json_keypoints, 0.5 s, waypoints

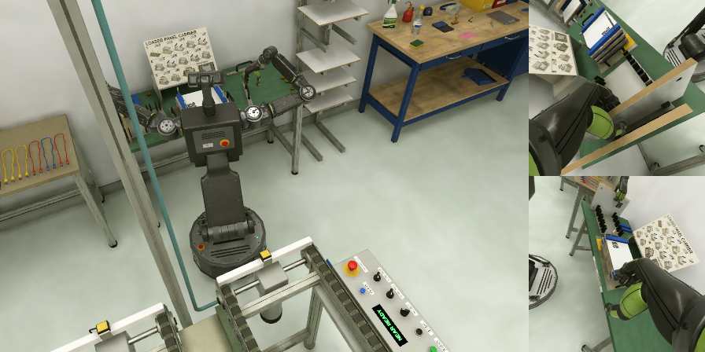R 348 -267 1167, 1 1 -100, 43 90 1, 51, tips 15 14 124, 21 79 125, 4 79 125, -13 80 122, -27 81 109. L 491 525 1030, -4 16 -99, -26 95 16, 27, tips 15 -26 124, 21 -68 125, 4 -68 125, -12 -69 122, -28 -71 109. Base. Camera -1560 36 2442, 67 -13 -73, -20 -98 -1
{"right": {"points": [346.5, -268.0, 1287.3, 333.1, -299.3, 1166.9, 363.4, -235.5, 1167.7], "thumb": [14.9, 13.7, 124.2], "index": [21.2, 79.4, 125.2], "middle": [4.3, 79.3, 125.1], "ring": [-12.9, 79.6, 121.6], "little": [-27.0, 81.2, 108.9]}, "left": {"points": [495.6, 505.9, 1148.6, 485.2, 547.5, 1034.1, 497.4, 502.4, 1026.3], "thumb": [15.0, -25.9, 124.0], "index": [20.9, -68.2, 125.1], "middle": [3.9, -68.4, 125.2], "ring": [-12.3, -69.0, 122.0], "little": [-27.8, -70.8, 109.2]}, "base": [0.0, 0.0, 0.000]}

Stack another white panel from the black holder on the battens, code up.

{"right": {"points": [347.0, -267.9, 1287.0, 333.6, -299.0, 1166.6, 363.9, -235.4, 1167.4], "thumb": [15.2, 13.7, 124.3], "index": [21.2, 79.2, 125.2], "middle": [4.1, 79.8, 125.1], "ring": [-12.8, 79.8, 121.7], "little": [-27.0, 81.3, 108.9]}, "left": {"points": [495.6, 505.7, 1147.3, 486.5, 543.2, 1032.0, 496.6, 506.3, 1025.7], "thumb": [15.0, -29.9, 124.0], "index": [20.9, -64.2, 125.1], "middle": [3.9, -63.4, 125.2], "ring": [-12.4, -63.0, 122.1], "little": [-27.9, -65.8, 109.2]}, "base": [0.1, 0.0, 0.000]}
